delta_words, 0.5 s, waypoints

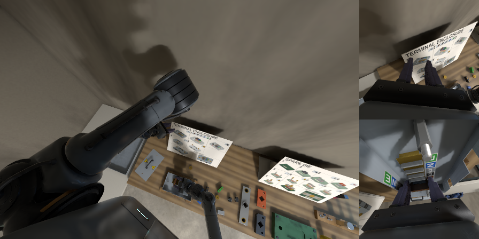R -20 994 -43, -60 77 21, -33 0 -94, 45. L -55 681 265, 55 75 36, 56 -1 -83, 32. Base. Camera 1018, 0 90 43, 100 0 0

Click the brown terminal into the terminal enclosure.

R left 1 up 1 open 15 L right 0 tipaway 0 B500500500
